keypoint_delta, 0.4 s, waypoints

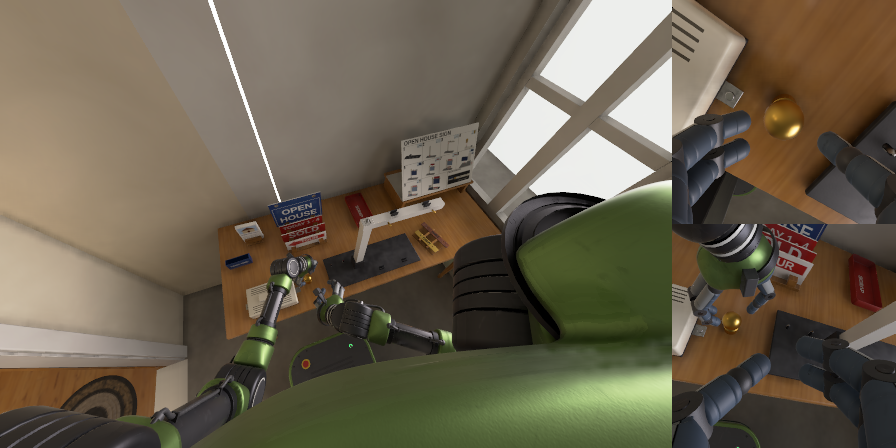R -30 788 224, -11 67 73, 79 -39 47, 20, tips 0 -19 146, 12 17 147, -12 18 147. L -126 946 325, 0 100 0, 65 0 76, 50, tips 0 34 145, 12 -33 146, -12 -33 146. Base. Camera 1724, 0 85 53, 100 0 0

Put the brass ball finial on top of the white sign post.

R500500500496502498504499503t500500500i500500500m500500500 L500534500504500503498500497t500500500i500500500m500500500 B500500500
